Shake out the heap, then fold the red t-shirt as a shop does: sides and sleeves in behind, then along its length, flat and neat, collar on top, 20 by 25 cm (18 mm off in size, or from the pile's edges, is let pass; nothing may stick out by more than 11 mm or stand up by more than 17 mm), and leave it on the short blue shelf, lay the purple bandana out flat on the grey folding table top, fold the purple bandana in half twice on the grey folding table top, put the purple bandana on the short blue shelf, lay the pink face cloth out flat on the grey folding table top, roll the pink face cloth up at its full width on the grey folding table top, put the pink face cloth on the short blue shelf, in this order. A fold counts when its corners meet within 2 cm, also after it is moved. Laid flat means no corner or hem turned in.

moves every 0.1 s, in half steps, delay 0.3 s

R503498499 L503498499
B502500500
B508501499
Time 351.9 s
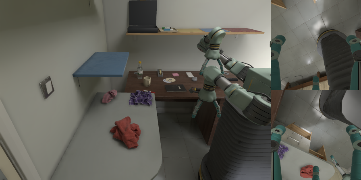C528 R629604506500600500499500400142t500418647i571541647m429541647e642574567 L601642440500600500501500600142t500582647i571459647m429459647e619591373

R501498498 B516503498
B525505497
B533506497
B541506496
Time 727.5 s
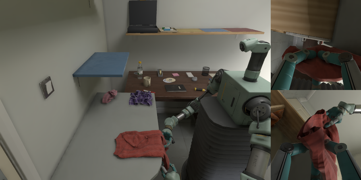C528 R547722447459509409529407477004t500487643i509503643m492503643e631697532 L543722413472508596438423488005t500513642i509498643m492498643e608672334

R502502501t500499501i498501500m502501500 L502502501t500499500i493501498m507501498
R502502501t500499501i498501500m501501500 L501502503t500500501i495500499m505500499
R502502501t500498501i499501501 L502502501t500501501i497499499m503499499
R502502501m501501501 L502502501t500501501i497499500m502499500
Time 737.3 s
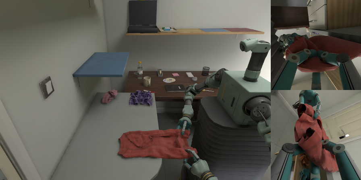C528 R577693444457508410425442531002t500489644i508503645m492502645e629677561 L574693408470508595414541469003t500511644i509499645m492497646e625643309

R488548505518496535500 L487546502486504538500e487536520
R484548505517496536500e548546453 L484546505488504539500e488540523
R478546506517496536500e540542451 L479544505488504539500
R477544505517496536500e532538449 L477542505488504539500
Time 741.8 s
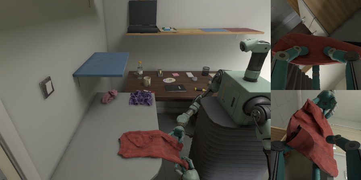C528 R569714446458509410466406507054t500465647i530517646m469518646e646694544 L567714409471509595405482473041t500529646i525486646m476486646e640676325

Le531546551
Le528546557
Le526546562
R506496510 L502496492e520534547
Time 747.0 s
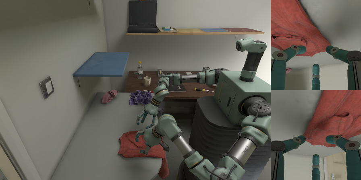C528 R512670448452585478500475403054t500465647i530517646m469518646e561630526 L509670405455585528487525404053t500535646i529483647m470483647e574648340

hold
hold
hold
hold
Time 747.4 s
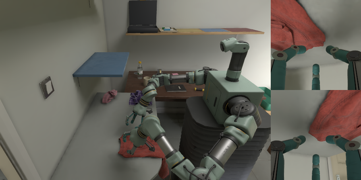C528 R494671449453585478499474403054t500465647i530517646m469518646e548629527 L491671406456585528487525404053t500535646i529483647m470483647e561647340

hold
hold
hold
hold
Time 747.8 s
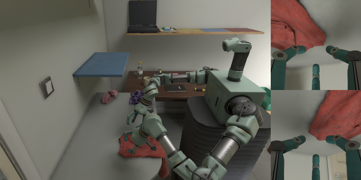C528 R496670449452585478499475403054t500465647i530517646m469518646e548630527 L493670406455585529487525404053t500535646i529483647m470483647e561648340

hold
hold
hold
R495504502 L495504502
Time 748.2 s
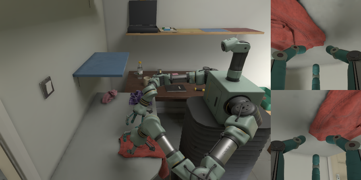C528 R495671449453585478499475403054t500465647i530517646m469518646e548630527 L492671406456585529487525404053t500535646i529483647m470483647e561648341

R487510500 L488510500
R477520496 L482520499
R471528495 L476530498
R471538495499500502500 L476538498
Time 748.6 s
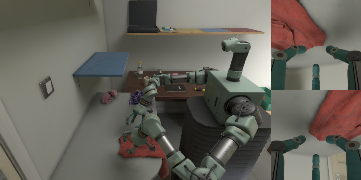C528 R495671449452585478499475403054t500465647i530517646m469518646e548630527 L492671406456585529487525404053t500535646i529483647m470483647e561648341

R476544498 L478542499
R484548500 L486546501
R490548501 L493548501
R495542502 L497542501
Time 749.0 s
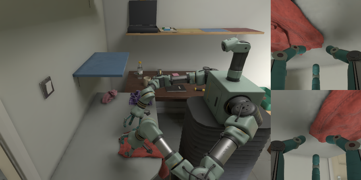C528 R490676448453585478499475403054t500465647i530517646m469518646e548633525 L488676406456585529487525404053t500535646i529483647m470483647e561650342

R499532502 L499532502
R501518503 L499518502
hold
hold
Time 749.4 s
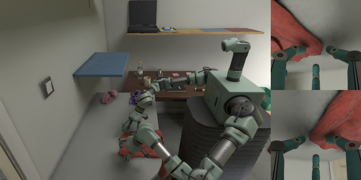C528 R488684448452585478500474403054t500465647i530517646m469518646e549639523 L486684406456585529487525404053t500535646i529483647m470483647e562654344

Li501500500
R502500501
hold
Li502500500
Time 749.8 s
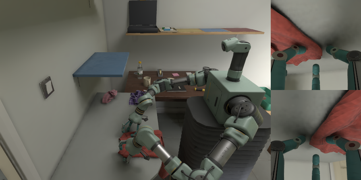C528 R488687448452585478500474403054t500465647i530517646m469518646e550640523 L486687406456585529487525404053t500535646i529483647m470483647e563656344

Rt500504500i497498500m503498500 Lt500496500i497502500m504502500
Rt500505500i496498500m504497500 L504498502m505502500
R503500499t500505500i496498500 Lt500496500i497502500m505502500
Rt500505500i496497500m504498500 L503500504t500496500i496503500m505503500
R504500497t500505500m504498500 L503500504t500496500m505503500
Rt500505500i497497500m504498500 L504500505t500496500i497503500m505503500
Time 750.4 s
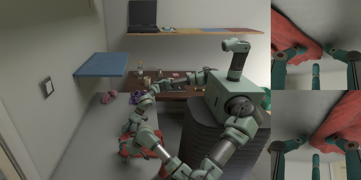C528 R488687448452585478500474403049t500468647i527516646m472516646e550641523 L486687406456585529487525404048t500532646i528484646m473484647e563656344

R504500500t500505500i496497500m504498500 Lt500496500i497502500m505503500
R504500500t500505500m504498500 L503500504t500496501i497502501m505503500
R504502500t500505500i496498500m504498500 L503500504t500496501i497502501m505503500
Rt500505500i496498500m504498500 L503500504t500495500i496503500m505503500
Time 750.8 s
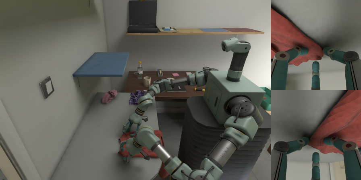C528 R488687447452585478500474403038t500474647i524514646m476514646e550641523 L486687406456585529487525404037t500527646i524486646m478487647e563656344

R503502499t500505500i496497500m504497500 L503502504t500494500i495503500m505503500
Rt500505500i497497500m504497500 L503502504t500494500i495503500m505503500
R501502498t500505500i497497500m504497500 Lt500494500i496503500m505503500
Rt500505500i497497500m504498500 L503500504t500494500i496504500m505503500
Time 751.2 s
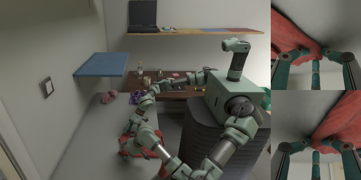C528 R488688447452585478500474403029t500480647i520512646m480512647e550641523 L486687406456585529487525404028t500523647i521487647m483490647e563656345

R503502499t500505500i497497500m504498500 L503500504t500494500i496504500m505503500
Rt500505500i497497500m505498500 L503500504t500494500i496504500m505503500
R503502499t500505500i497497500m505498500 L503500504t500494499i495504499m506504499
Rt500505500i497497501m505497500 Lt500493499i495504499m506504499
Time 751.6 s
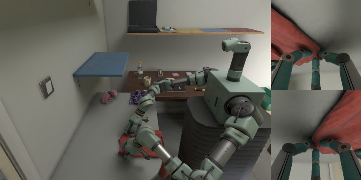C528 R488688447452585477500474403016t500487647i515510646m485508647e550641522 L486688407456585529487525404014t500514647i515490647m490494647e563657345

Rt500506500i497497501m505497500 Lt500493499i495504500m507505499
Rt500506499i497497500m505497499 L502500501t500498499m503503498
Rt500504499i496496500m506496499 Li495504499
Rt500502498i497496499m507495498 Li494505499
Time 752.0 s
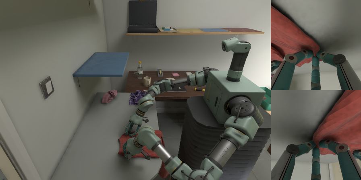C528 R489688446452585477500474403007t500492647i512508646m490506647e550642522 L487688407456585529487525404005t500510648i511493647m493495649e563657345

Rt500509496i493494496m509494495 Lt500491496i493505496m510507494
R499500502t500519489i482487487m520487485 Lt500482490i482511487m522513485
Rt500527483i473482478m529482475 Lt500474484i473517477m531518475
Rt500528481i471481475m532480472 Lt500472482i471519474m533520471
Rm531480472
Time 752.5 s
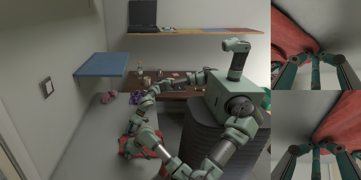C528 R489688446452585477500474403004t500493648i509508647m492506649e550642522 L487688407456585529487525404002t500510648i507494648m493495648e563657345

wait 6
R500490504 L499490502
R494482506 L493484501502500501500
R483478511499500502500 L480478503
R472480514 L469478503e479482514
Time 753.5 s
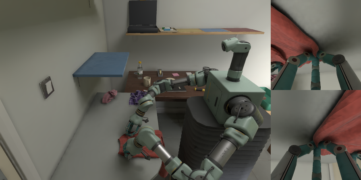C528 R488688446452585478500474403002t500494647i509508647m493507648e550642522 L487688407456585529487525404000t500509648i503493646m494496648e563657345

R462484516498500504500 L459482507501500503500e473474517
R456488515m529479473 L455488507501500503500e472478521
R454492514498500504500 L451492510503500504500e473486529
R453494511498500504500 L451494510
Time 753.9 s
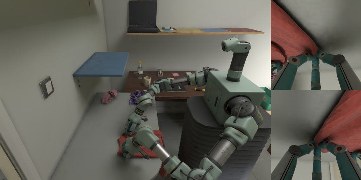C528 R487686447452585477500474403002t500494647i508508647m494508648e549640522 L485687407455585529487526404000t500509648i503493646m494496648e561656346

R452496513 L451496510503500504500
R453496511498500504500 L453496511
R452496513500500504500 L453496511503500504500
R453496511500500504500 L453496511
